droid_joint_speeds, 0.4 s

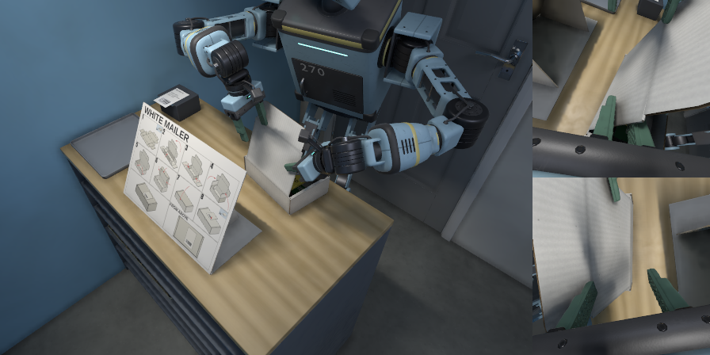R joints 123 21 -81 86 105 -90 -13, 517 -31 219, -7 25 -97, 98 -16 -11, 71. L joints 113 42 -89 85 -44 66 -66, 536 104 162, -18 -76 -62, -98 18 8, 17. Torso joints 405. Base. Camera 1184 434 836, -60 -38 -71, -53 85 -2

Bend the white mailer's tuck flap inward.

[0.25, -0.44, -0.14, -0.33, -0.01, -0.25, 0.10, 0.05, 0.00, 0.00, 0.00, 0.00, 0.00, 0.00, 0.00, 1.00, 0.000, 0.000, 0.000, 0.000]
